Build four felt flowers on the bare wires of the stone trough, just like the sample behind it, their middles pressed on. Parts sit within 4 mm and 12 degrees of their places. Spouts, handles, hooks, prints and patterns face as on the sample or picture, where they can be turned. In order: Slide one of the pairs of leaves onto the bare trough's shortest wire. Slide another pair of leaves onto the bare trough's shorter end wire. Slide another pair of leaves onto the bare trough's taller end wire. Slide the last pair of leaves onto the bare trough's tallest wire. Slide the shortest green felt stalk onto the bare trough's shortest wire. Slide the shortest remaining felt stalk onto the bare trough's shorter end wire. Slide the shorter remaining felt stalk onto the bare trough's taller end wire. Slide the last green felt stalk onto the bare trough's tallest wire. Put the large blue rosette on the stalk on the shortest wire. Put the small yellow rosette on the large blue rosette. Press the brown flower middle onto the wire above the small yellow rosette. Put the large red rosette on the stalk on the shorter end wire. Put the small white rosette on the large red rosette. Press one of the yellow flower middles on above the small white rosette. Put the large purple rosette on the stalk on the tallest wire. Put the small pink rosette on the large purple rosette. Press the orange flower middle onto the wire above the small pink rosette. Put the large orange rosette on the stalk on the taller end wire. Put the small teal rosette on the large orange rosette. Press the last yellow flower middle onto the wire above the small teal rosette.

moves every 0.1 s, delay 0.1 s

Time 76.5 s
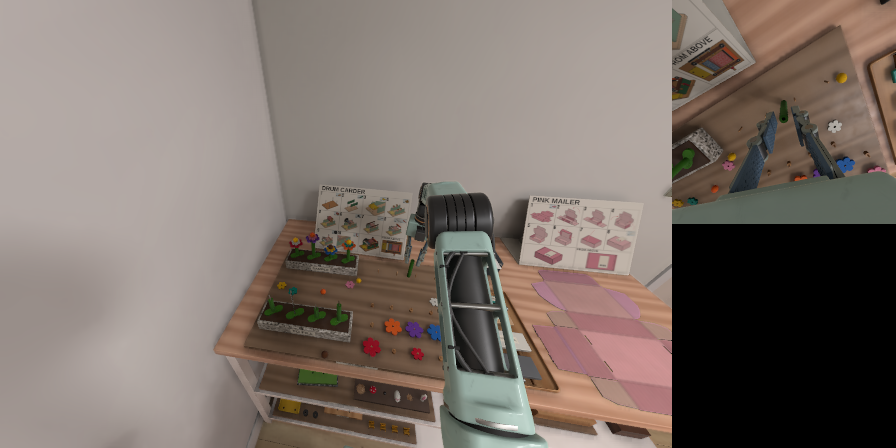C536 R573654401500600501592500461028e550555320

hold
R500500500500500500481
hold
hold
hold
hold
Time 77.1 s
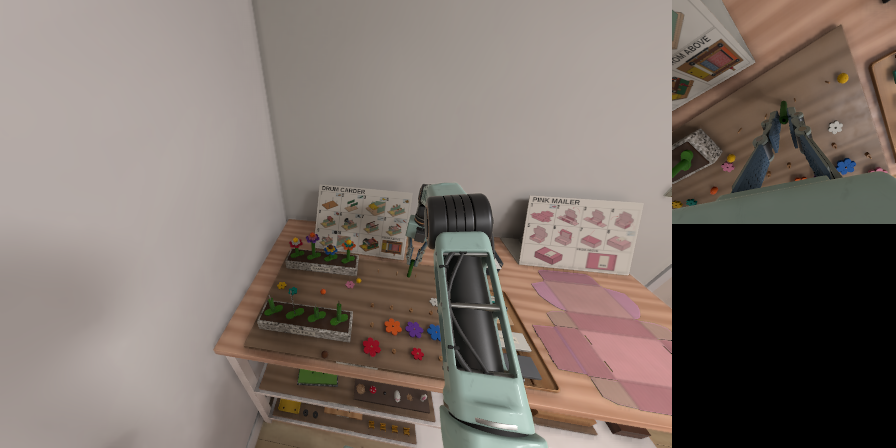C536 R573655401500600501592500461013e550555320

hold
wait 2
R498493500
R495486498
R485478493e487482491
R474473487e480474486
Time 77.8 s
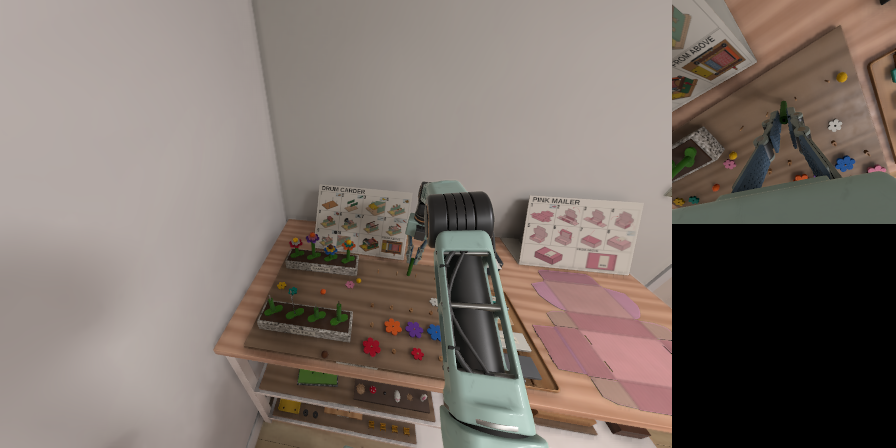C536 R572652401500600501592500461013e549553320

R463470483
R459473480
R457475480
R455476479
R454477479
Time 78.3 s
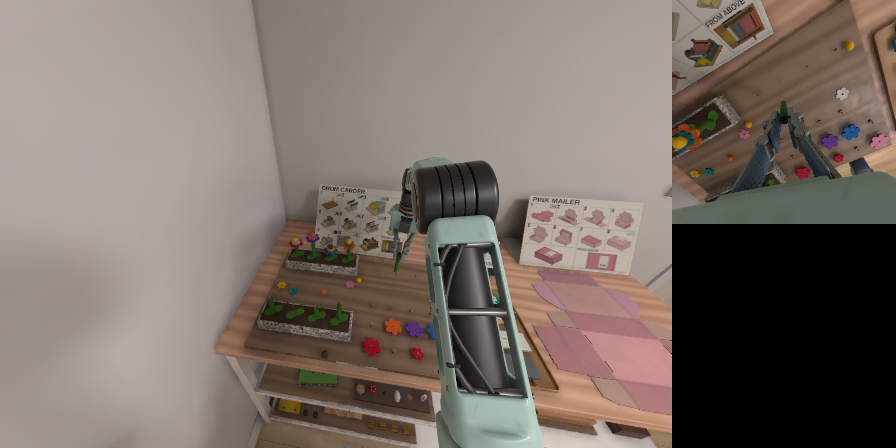C536 R553637391501600502592500462013e538537309

R454478478
R454480479
R453480479
R453481478
R453481478
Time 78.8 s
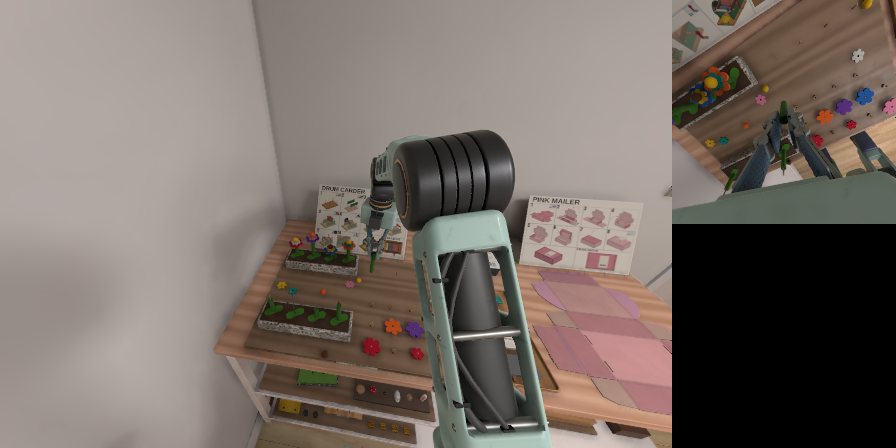C536 R528625379500600502592500461013e527526295

R452482478
R452483478
R453484478
R452484477
R452485478
